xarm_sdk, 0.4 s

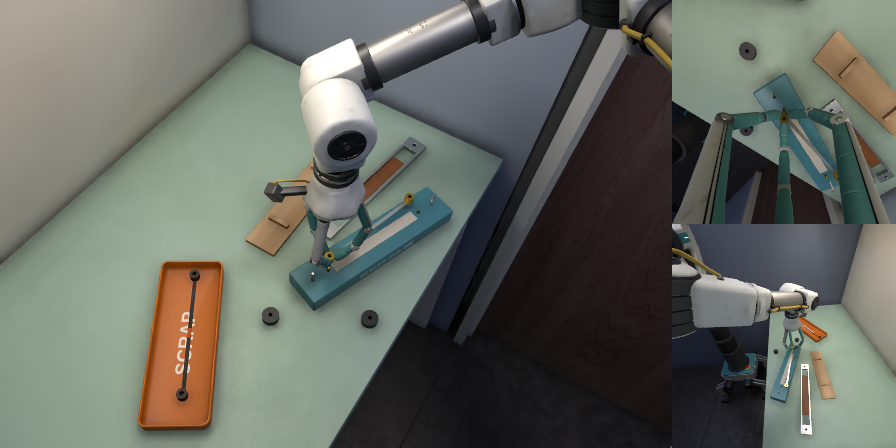R 484 -242 76, 0 0 -100, 14 -99 0, 10, tips 0 -11 198, 10 6 199, -9 6 199. Base. Camera 250 208 881, 26 -51 -82, -86 -51 5
arm.set_servo_cartesian([483.6, -242.4, 75.6, -179.9, 0.2, 8.3])
arm.set_gripper_position(50)
arm.move_thumb(0.0, -11.4, 198.5)
arm.move_index(10.3, 6.1, 198.6)
arm.move_middle(-9.4, 6.0, 199.1)
base.move(0.0, 0.0, 0.0)

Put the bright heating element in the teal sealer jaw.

arm.set_servo_cartesian([483.2, -243.1, 52.8, -179.9, 0.2, 8.2])
arm.set_gripper_position(0)
arm.move_thumb(0.0, -1.7, 195.4)
arm.move_index(-1.3, -2.1, 193.7)
arm.move_middle(3.7, -3.4, 193.0)
